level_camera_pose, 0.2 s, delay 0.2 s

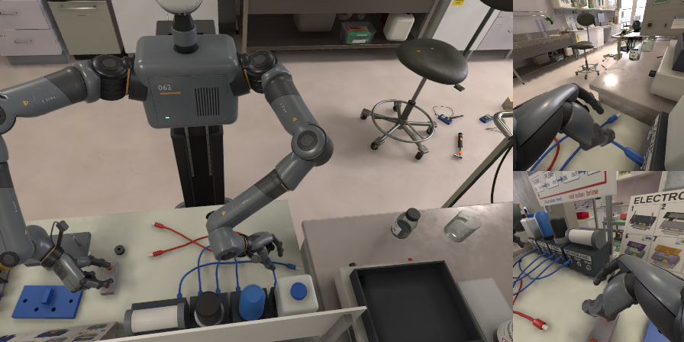R -390 984 373, 62 74 27, 40 0 -92, 19, tips 26 20 124, 26 72 125, 6 40 65, -13 38 59. L 113 987 438, 45 85 -27, -49 -1 -87, 19, tips 26 -20 124, 26 -72 125, 6 -40 65, -13 -38 59. Base. Camera 1937, 5 78 62, 100 -6 0
R403746343562574527540500408019t500500500i500500500m500500500r500500500 L528747359545585473451499413019t500500500i500500500m500500500r500500500 B500500500

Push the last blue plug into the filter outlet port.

L536759361548586481460502409020r500500501
